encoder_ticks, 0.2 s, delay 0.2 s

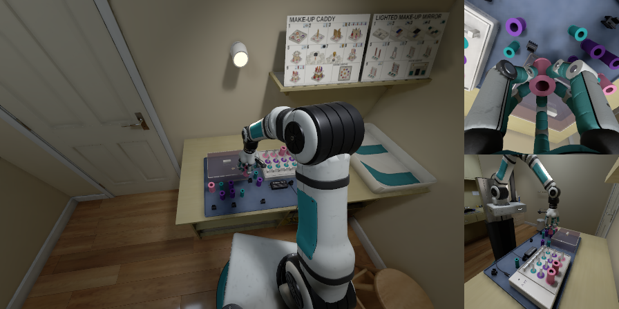R joints -22 29 108 0 44 -63, 531 196 165, 0 0 -100, 8 100 0, 31, tips 0 -22 146, 23 -7 146, 14 20 147, -14 19 146, -21 -7 146. Torso joints 745. Base. Camera 18 200 868, 64 10 -76, 16 -99 0
1793,2373,3275,2048,2546,1332,31,0,-22,146,23,-7,146,14,20,147,-14,19,146,-21,-7,146,745,0,0,2048

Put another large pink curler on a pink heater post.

1886,2439,3147,2049,2608,1297,16,0,-10,140,7,-2,138,3,4,137,-3,4,137,-6,-2,138,745,0,0,2048
